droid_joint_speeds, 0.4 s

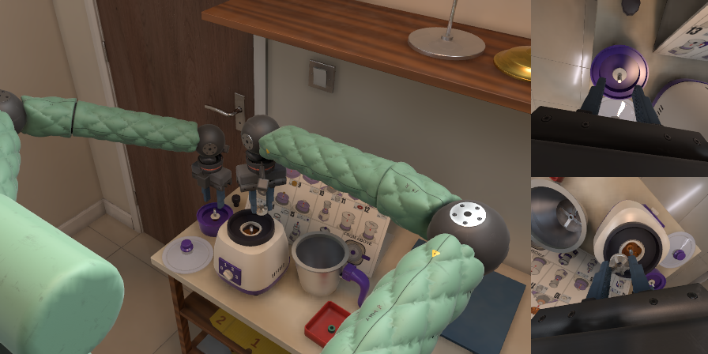R joints 104 12 -99 96 -77 83 -152, 705 175 237, 0 0 -100, -82 58 0, 28. L joints 108 59 -121 104 95 -73 45, 760 400 100, 0 0 -100, 4 -100 0, 42. Torso joints 693. Base. Camera -12 -413 1039, 62 50 -61, 63 -78 0

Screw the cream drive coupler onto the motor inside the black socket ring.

[-0.03, -0.09, 0.00, -0.04, -0.02, -0.02, 0.02, 0.83, 0.00, 0.00, 0.00, 0.00, 0.00, 0.00, 0.00, 0.61, -0.001, 0.000, 0.000, 0.000]
